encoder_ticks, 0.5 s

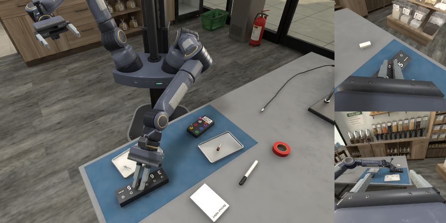R joints 7 -7 -18 107 63 66 77, 443 -245 378, 64 74 -22, 75 -66 -3, 110. L joints 7 76 35 46 98 -25 31, 826 92 50, 77 -18 -62, -23 -97 0, 15. Torso joints 419. Camera 1159 259 701, -73 -12 -68, -12 99 -4
2129,1968,1848,3268,2759,2800,2924,110,2127,2907,2443,2576,3164,1762,2403,15,419

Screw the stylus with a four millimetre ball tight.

2129,1968,1848,3268,2759,2800,2924,110,1936,2993,2269,2397,3056,1491,2889,15,419
